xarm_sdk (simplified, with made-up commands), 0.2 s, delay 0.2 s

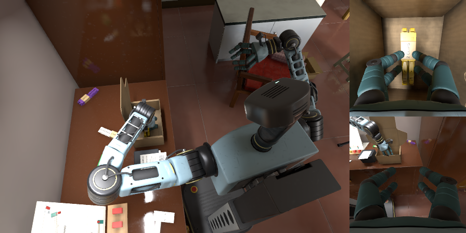R 443 -111 262, 22 89 -41, 97 -25 -2, 46, tips 19 -31 131, 19 31 131, -19 31 131, -19 -31 131. L 381 329 32, 28 1 -96, -20 -98 -7, 14, tips 19 16 129, 19 -14 129, -19 -20 131, -19 22 131. Base. Camera -120 355 944, 48 -16 -86, -32 -95 0
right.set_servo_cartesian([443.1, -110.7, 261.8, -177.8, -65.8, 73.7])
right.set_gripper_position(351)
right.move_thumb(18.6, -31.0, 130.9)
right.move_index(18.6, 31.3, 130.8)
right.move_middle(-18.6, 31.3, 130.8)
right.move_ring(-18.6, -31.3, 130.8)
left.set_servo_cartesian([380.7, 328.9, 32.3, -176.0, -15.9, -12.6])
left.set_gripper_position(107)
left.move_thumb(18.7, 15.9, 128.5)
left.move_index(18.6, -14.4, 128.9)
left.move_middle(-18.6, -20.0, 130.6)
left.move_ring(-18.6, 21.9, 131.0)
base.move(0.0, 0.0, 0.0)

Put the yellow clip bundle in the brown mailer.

right.set_servo_cartesian([443.3, -110.6, 261.7, -177.8, -65.9, 73.7])
right.set_gripper_position(355)
right.move_thumb(18.6, -31.3, 130.5)
right.move_index(18.6, 32.1, 130.7)
right.move_middle(-18.6, 32.1, 130.7)
right.move_ring(-18.6, -32.1, 130.7)
left.set_servo_cartesian([380.6, 328.9, 26.7, -176.0, -16.1, -12.7])
left.set_gripper_position(0)
left.move_thumb(18.6, 12.4, 127.3)
left.move_index(18.6, -6.2, 125.8)
left.move_middle(-18.6, -6.8, 126.4)
left.move_ring(-18.6, 6.6, 125.5)
base.move(0.1, -0.1, 0.0)
